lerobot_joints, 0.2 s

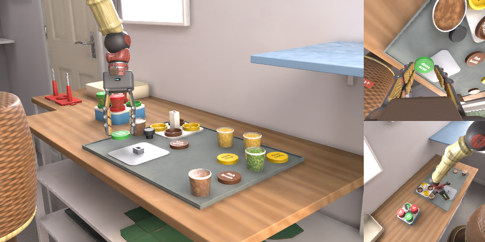R joints -1 22 38 98 -28 41 -27, 459 -79 871, -25 -31 -92, 79 -62 0, 58. Torso joints 283. Base. Camera -173 -1149 1259, 61 74 -29, 76 -64 -4
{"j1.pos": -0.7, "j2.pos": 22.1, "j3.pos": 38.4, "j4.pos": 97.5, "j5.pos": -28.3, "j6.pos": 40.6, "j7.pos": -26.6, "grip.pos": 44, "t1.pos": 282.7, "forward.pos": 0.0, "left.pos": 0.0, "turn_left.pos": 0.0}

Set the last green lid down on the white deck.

{"j1.pos": 5.1, "j2.pos": 24.5, "j3.pos": 35.8, "j4.pos": 93.7, "j5.pos": -28.1, "j6.pos": 43.8, "j7.pos": -30.7, "grip.pos": 37, "t1.pos": 282.6, "forward.pos": -0.1, "left.pos": 0.1, "turn_left.pos": 0.0}
